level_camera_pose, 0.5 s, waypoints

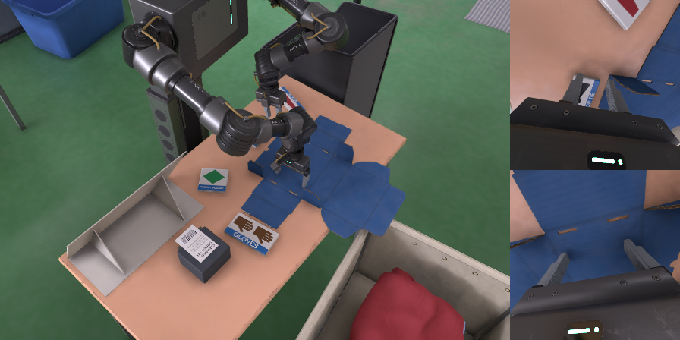R 120 1229 940, 0 100 1, -82 0 57, 100. L 65 1200 1214, 14 98 -10, 81 -18 -56, 42. Base. Camera 1252, -1 78 62, 100 1 0
R530807485500600501418500557100 L516800553514598490581482444042 B500500500

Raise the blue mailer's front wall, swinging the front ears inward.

R530812485500600500418500558100 L520801551514598490580482443042
